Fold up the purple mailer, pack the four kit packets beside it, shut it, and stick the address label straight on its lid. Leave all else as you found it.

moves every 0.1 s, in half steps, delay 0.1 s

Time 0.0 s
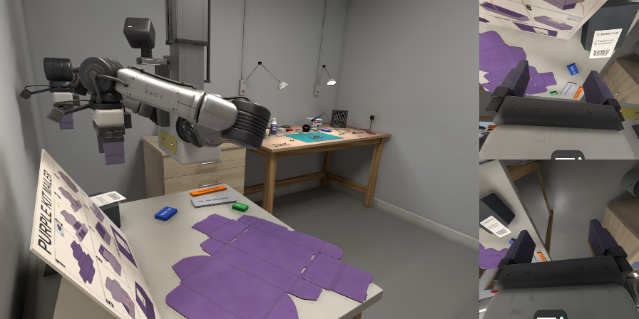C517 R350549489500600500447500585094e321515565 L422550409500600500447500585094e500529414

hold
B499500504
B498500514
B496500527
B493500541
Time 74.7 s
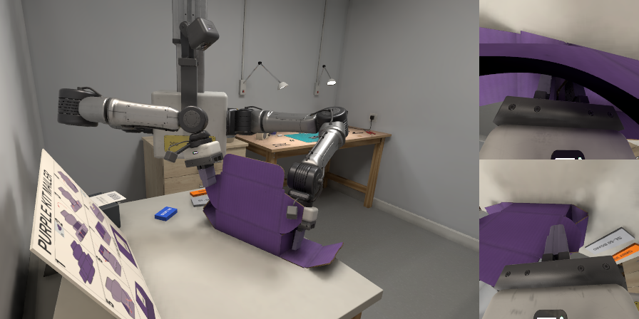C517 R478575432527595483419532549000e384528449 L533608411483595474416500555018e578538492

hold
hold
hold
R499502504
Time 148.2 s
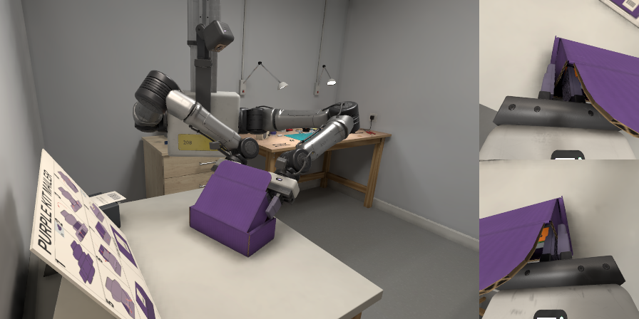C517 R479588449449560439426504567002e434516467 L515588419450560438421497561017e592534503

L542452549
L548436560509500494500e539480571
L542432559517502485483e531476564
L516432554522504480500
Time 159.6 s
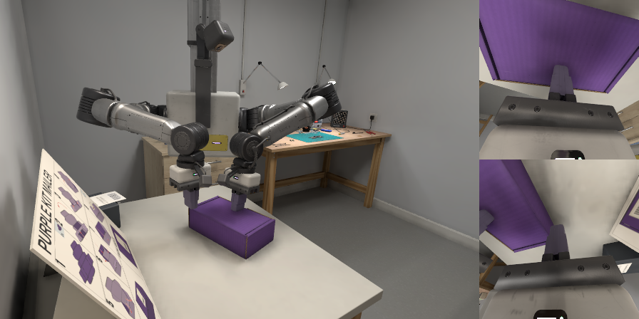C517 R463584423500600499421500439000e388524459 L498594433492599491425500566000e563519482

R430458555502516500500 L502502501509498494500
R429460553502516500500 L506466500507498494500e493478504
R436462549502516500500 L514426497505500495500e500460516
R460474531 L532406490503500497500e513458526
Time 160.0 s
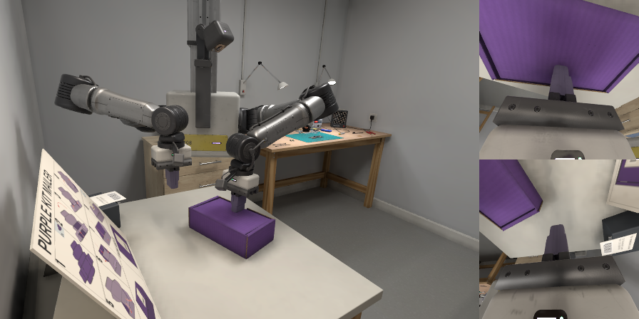C517 R450576433500600499415500447000e375519464 L498592434497600497424500565000e561518481

R484490510500504502500 L550420487505500497500e521472526
R500500502 L541452491
hold
hold
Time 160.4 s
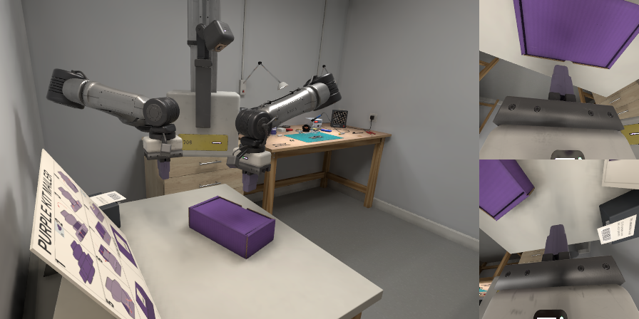C517 R445572437500600500413500451000e369517467 L506576432499600500424500565000e564511486

hold
L500500498
hold
B498503497
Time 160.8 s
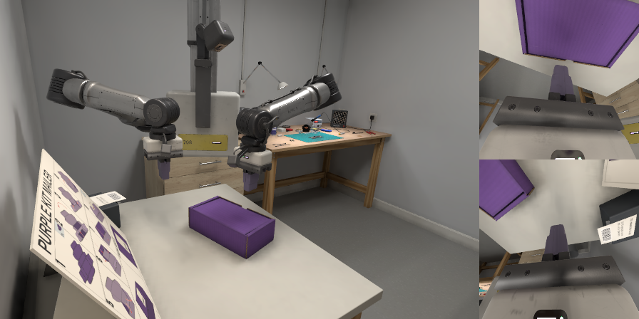C517 R445572437500600500413499451000e369517466 L506576431499600500424500565000e564511486

B494512490
B488524479
B481537469
B475546460
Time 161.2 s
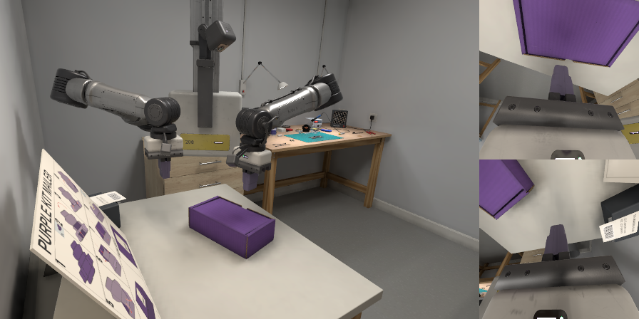C517 R446572441499600500411499455000e373517477 L506576433499600500427500568000e568511486

B470551455
B467553453
B466550455
B468544459
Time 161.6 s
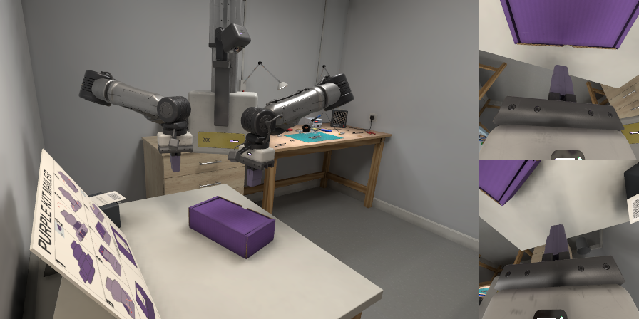C517 R451573458500600500406500467000e383517503 L510576442499600500436500577000e577511487

L498500500500500500500 B473535466
B480525475
B489513486
hold
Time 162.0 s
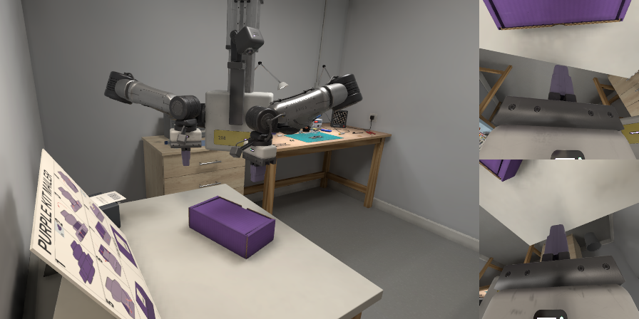C517 R455573471500600500403500475000e389517518 L512576450500600500443500582000e582511487

hold
hold
hold
hold
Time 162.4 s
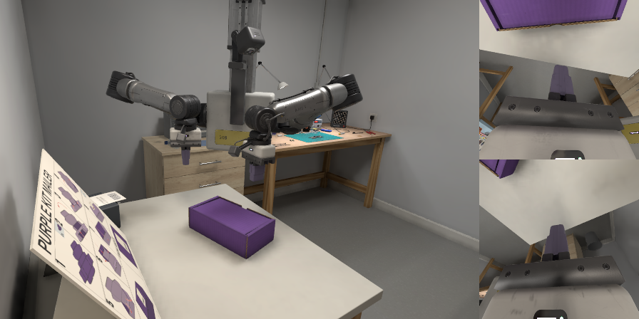C517 R454572471499600500403499476000e389517519 L511576450499600500444500583000e582511487

hold
hold
R485504491493494512522
R469510485486488524500
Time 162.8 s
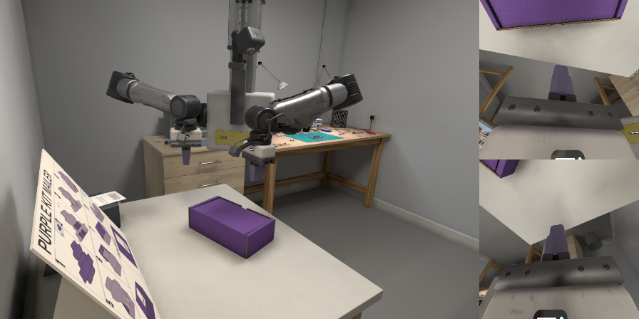C517 R454573471499600499403499476000e390516519 L512576450500600500444500583000e582511487

R463512483483486529500
R463512483483486529500
R464512480483486529500
R464514480483488529500
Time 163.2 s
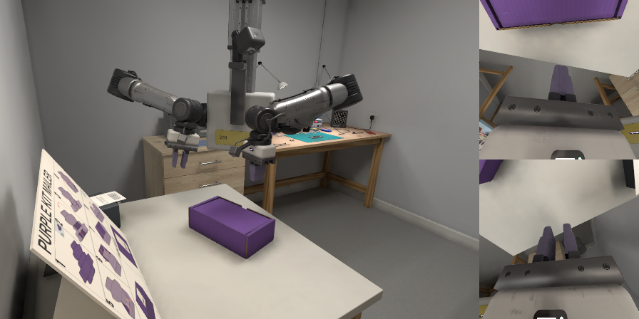C517 R448575468481597488408478468022e390514520 L512576450500600500444500583000e582511487

R462512481483488529500
R463512483483486529500
R464512482483486529500
R464512480483486529500
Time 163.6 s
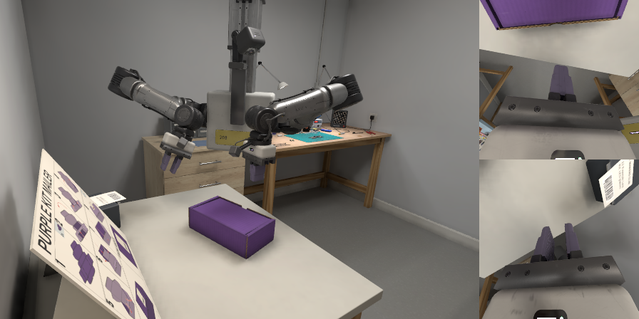C517 R440578464463589474418456464022e392513520 L512576450500600500444500583000e582511487

R464512480483486529500
R463512483483486529500e508494498
R463512483483486529500e508494498
R463512483483486529500
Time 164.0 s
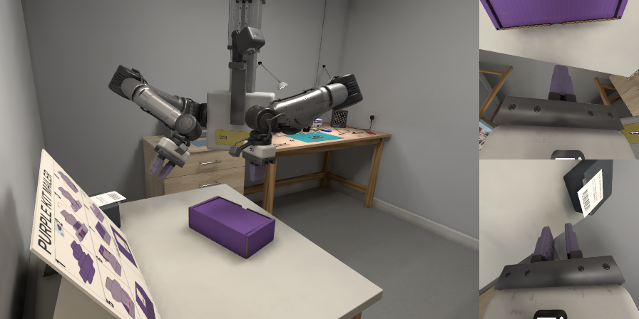C517 R431581460448573457436433463022e393511519 L512576450500600500444500583000e582511487

R464514482483486529500
R464514482482486527500e493518496
R464512480483486529500e486534493
R462512481483488529500
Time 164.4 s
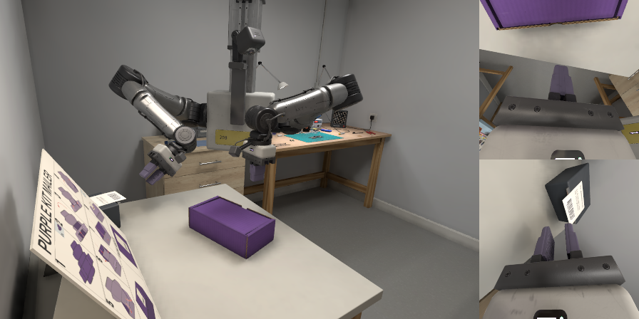C517 R424583456439555443455417467022e392515518 L512576450500600500444500583000e582511487

R463512483483488529500
R467512484484488527500
R479508491490492517500
hold
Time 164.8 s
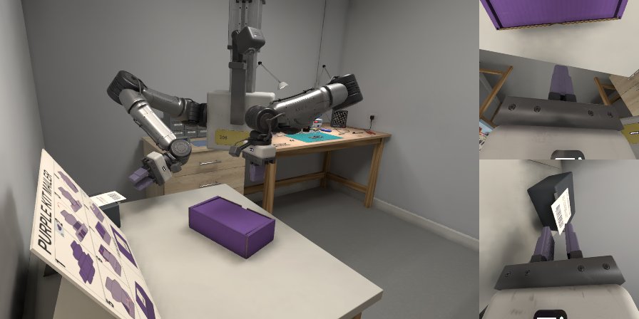C517 R417585452436537433474407474022e392518517 L512576450500600500444500583000e582511487

hold
R500500500
R498502499
R487516489
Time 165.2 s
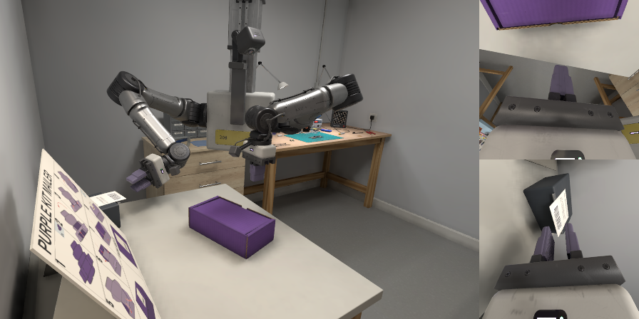C517 R416586452436534431476406475022e392518517 L512576450500600500444500583000e582511487

R476528479500498500500
R468528473e480534501
R468518471e471538507
R470506471e477526508
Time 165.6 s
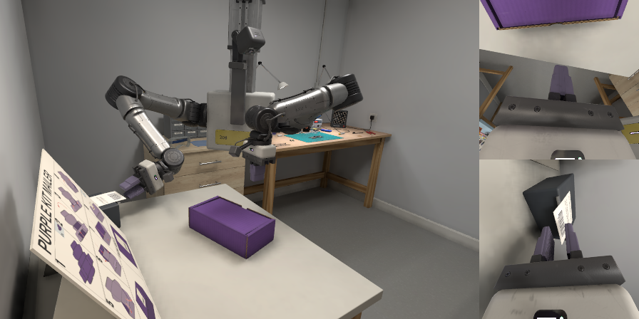C517 R410591447436534431477406475022e388524517 L512576450500600500444500583000e582511487

R477496475e489510505
R488494485
hold
hold
